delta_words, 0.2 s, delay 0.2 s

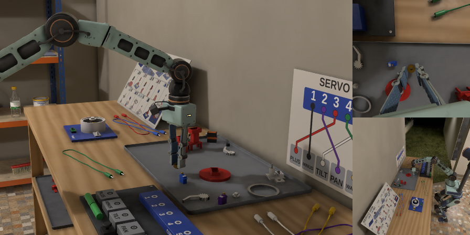R 11 485 1332, -1 100 0, -64 0 77, 25. Base. Camera 540, 0 25 97, 100 -1 0

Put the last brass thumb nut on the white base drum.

R left 65 up 24 away 78 ccw 20 close 24 B500500500
